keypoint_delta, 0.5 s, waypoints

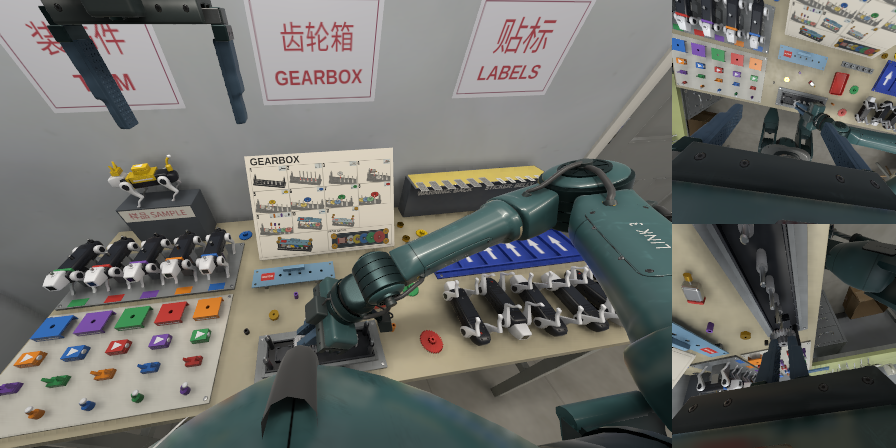R -60 444 174, -58 81 -8, 14 0 -99, 12. L -169 74 266, 0 100 0, 99 0 14, 110. Base. Head -8 42. Camera 536, 0 67 74, 100 0 0

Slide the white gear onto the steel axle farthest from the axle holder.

R493510499501499488498499513 L500500500 B500500500 E500499
